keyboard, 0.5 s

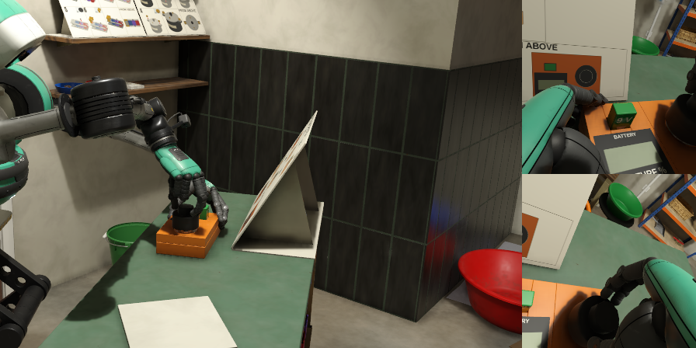R -139 467 1372, 0 100 -1, 82 0 -57, 45, tips 15 16 124, 24 76 125, 6 77 125, -10 41 60, -21 39 55. L -123 530 1473, -9 64 -76, -99 2 13, 96, tips 16 15 121, 22 -108 123, 4 -105 126, -12 -105 122, -28 -98 106. Base. Camera 572, 2 27 96, 100 -6 0

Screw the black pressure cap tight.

R> a1 q57 j1 x1 thumb 0 1 0 ring 0 -2 3 little -1 0 3 L> x4
